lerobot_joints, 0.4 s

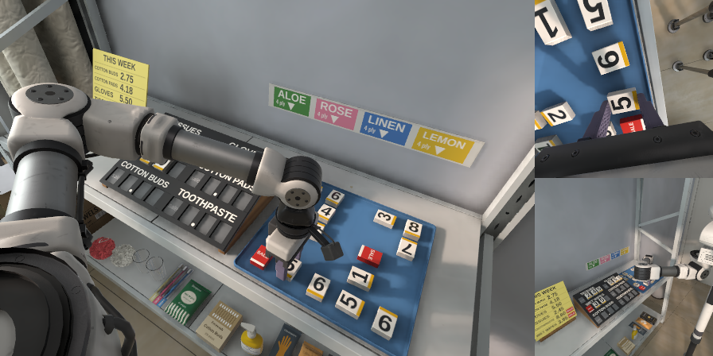R joints -59 96 102 130 92 77 24, 604 -27 36, 0 0 -100, -100 8 0, 45. Torso joints 573. Base. Camera 277 -149 567, 66 36 -66, 50 -87 2
{"j1.pos": -59.2, "j2.pos": 96.5, "j3.pos": 101.6, "j4.pos": 129.9, "j5.pos": 92.4, "j6.pos": 77.2, "j7.pos": 24.3, "grip.pos": 41, "t1.pos": 573.5, "forward.pos": 0.0, "left.pos": 0.0, "turn_left.pos": 0.0}

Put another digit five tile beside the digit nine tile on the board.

{"j1.pos": -72.2, "j2.pos": 100.4, "j3.pos": 96.0, "j4.pos": 130.0, "j5.pos": 88.9, "j6.pos": 77.8, "j7.pos": 36.5, "grip.pos": 35, "t1.pos": 578.5, "forward.pos": 0.1, "left.pos": 0.1, "turn_left.pos": 0.0}
